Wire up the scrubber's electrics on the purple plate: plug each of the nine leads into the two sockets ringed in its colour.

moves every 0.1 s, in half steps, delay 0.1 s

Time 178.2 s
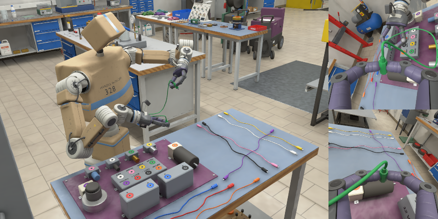C526 R495668555591537520530478407007t500488630i500512631e395679529 L506637591470542414435556550006t500512629i500489630e512631698

hold
R490504497498498501500 L484506497501504504500
R483512493496496505500e480488482 L467520490502508509500
R475528484495494509500e464482473 L442540479504512514500
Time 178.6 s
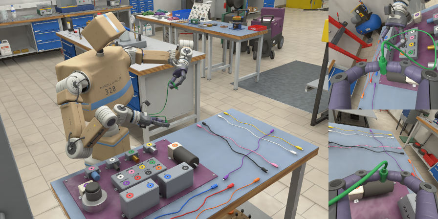C526 R494669555590538521531478408007t500488630i500512631e395679528 L504638591468542415434555552006t500512629i500489630e512631697

R470540481497494512500e461486478 L420554468505518520500
R469544485501494511500 L401558461505520524500
R474540490505496510500 L393556460507522527500
R480536496508496509500 L390554464507520527500
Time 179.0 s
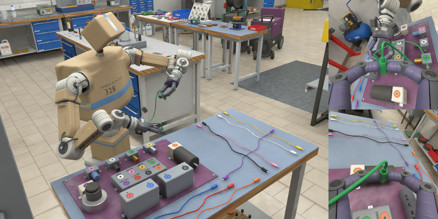C526 R489677551586544524536479409007t500488630i500512631e387677524 L487649584452539421434543561006t500512629i500489630e510639690

R481534501508496509500 L389558465504518528500
R481532501508496507500 L397564468505514526500
R479532500509496505500 L402576471509512526500
R479532500510496503500 L413588477512506522500
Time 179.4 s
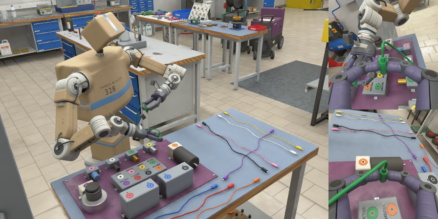C526 R485685550583547529539487409007t500488630i500512631e382678525 L465662576436532430435527571006t500512629i500489630e504651679

R481532501510496503500 L426600482515502519500
R484532504509498505500 L436610490518498516500
R484534504508498507500 L443614494519494514500
R481538501508500507500 L452608494518492511500
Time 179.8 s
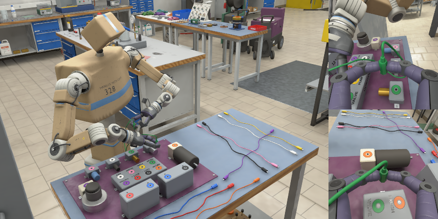C526 R482692550581547534542494409007t500488630i500512631e376680528 L450683572431530434434510574006t500512629i500489630e495663673

R478544496506500508500 L456600493516490509500
R481538492 L469570493
R485530494501500504500 L481544494504496499500e486510492
R490514497 L492516498
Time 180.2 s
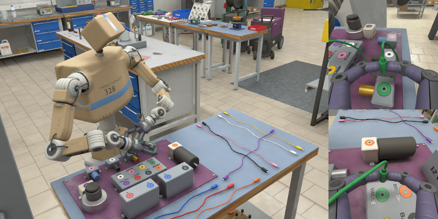C526 R478701549579549536542499409007t500488630i500512631e372681529 L442701570433532434430500571006t500512629i500489630e486673672

R496504501499500502500 L498504501
hold
hold
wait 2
L499496502
